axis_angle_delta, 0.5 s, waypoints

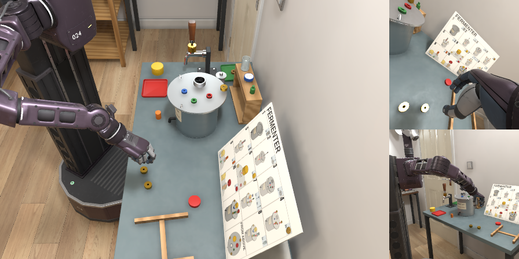R 494 -229 928, 0 0 -100, 94 34 0, 34, tips 12 16 104, 20 63 105, 6 63 105, -8 34 55, -18 33 50. Base. Camera 906 -641 1722, -31 57 -76, 87 49 1

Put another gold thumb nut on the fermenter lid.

position: 0.0 0.0 -11.8; gripper: 3.5; thumb: 0.0 0.0 0.0; index: 0.0 0.0 0.0; middle: 0.0 0.0 0.0; ring: 0.0 0.0 0.0; little: 0.0 0.0 0.0
base: 0.0 0.0 0.0
